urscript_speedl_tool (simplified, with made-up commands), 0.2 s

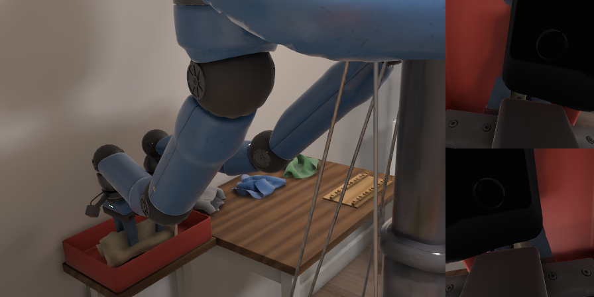R -211 639 1245, -9 99 -9, -73 0 69, 25. L -274 639 1179, 8 99 9, 73 0 -69, 25. Base. Camera 702, -2 33 94, 100 5 0

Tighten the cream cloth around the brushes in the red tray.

right: speedl(in_tool([0.002, 0.022, -0.029, 0.00, 0.00, 0.00]), a=5)
right: rq_move(195)
left: speedl(in_tool([0.004, -0.021, -0.024, 0.02, 0.03, 0.01]), a=5)
left: rq_move(196)
set_base([0.000, 0.000, 0.00])
